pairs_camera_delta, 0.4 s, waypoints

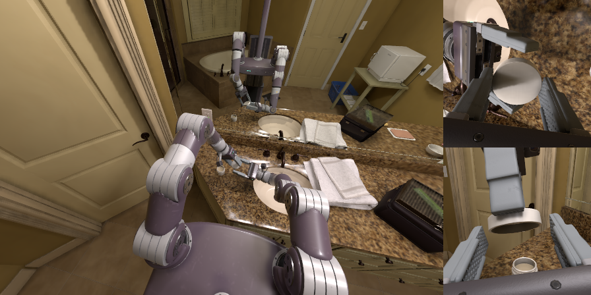R 92 107 878, -93 -36 9, 36 -81 47, 76. L 77 91 859, 52 60 61, -77 2 64, 57. Camera 1762, 0 -65 -76

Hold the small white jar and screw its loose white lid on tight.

R: position x=+7 y=+8 z=+8 rotation rx=-1.1 ry=+1.7 rz=+0.4 grip=+18 | L: position x=+0 y=+0 z=+0 rotation rx=+0.3 ry=-0.1 rz=-0.2 grip=-10
